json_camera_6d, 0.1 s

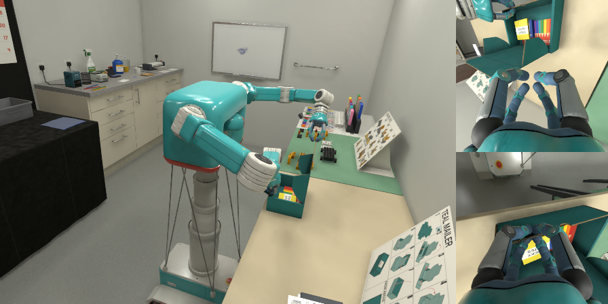R 186 173 1259, 8 73 68, 92 -31 23, 2, tips 0 -8 122, 9 0 122, 0 7 123, -8 0 122. L 405 -58 1342, -26 94 -19, -45 6 89, 15, tips 0 13 120, 15 0 120, 0 -15 120, -12 0 120. Base. Camera 1511, 5 -91 -41
{"right": {"position": [0.186, 0.173, 1.259], "rotation": [-0.376, -0.611, 0.697, 0.924, -0.309, 0.227], "gripper": 0.002, "thumb": [0.000, -0.008, 0.122], "index": [0.009, 0.000, 0.122], "middle": [0.000, 0.007, 0.123], "ring": [-0.008, 0.000, 0.122]}, "left": {"position": [0.405, -0.058, 1.342], "rotation": [-0.856, -0.322, -0.405, -0.445, 0.059, 0.893], "gripper": 0.015, "thumb": [0.000, 0.013, 0.120], "index": [0.015, 0.000, 0.120], "middle": [0.000, -0.015, 0.120], "ring": [-0.012, 0.000, 0.120]}, "base": [0.000, 0.000, 0.000]}

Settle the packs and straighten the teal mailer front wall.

{"right": {"position": [0.180, 0.174, 1.255], "rotation": [-0.373, -0.612, 0.697, 0.925, -0.306, 0.226], "gripper": 0.000, "thumb": [0.000, -0.001, 0.118], "index": [-0.006, 0.003, 0.114], "middle": [0.000, -0.010, 0.112], "ring": [0.007, 0.003, 0.112]}, "left": {"position": [0.407, -0.058, 1.341], "rotation": [-0.854, -0.327, -0.404, -0.447, 0.064, 0.892], "gripper": 0.026, "thumb": [0.000, 0.020, 0.123], "index": [0.020, 0.000, 0.123], "middle": [0.000, -0.020, 0.123], "ring": [-0.021, 0.000, 0.123]}, "base": [0.000, 0.000, 0.000]}
